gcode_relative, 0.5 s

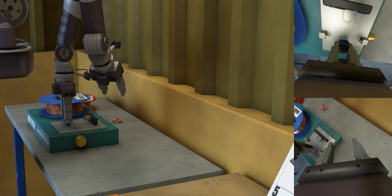R 419 -31 217, 42 49 -76, 75 -66 -1, 54. L 295 125 109, 0 0 -100, -1 -100 0, 26. Base. Camera -93 -1454 527, 40 89 -22, 91 -41 0

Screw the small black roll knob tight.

T1 G91 G1 X0.0 Y0.4 Z0.0
T2 G91 G1 X0.0 Y0.8 Z-0.1 A-0.4 B0.2 C-0.4 S40.2
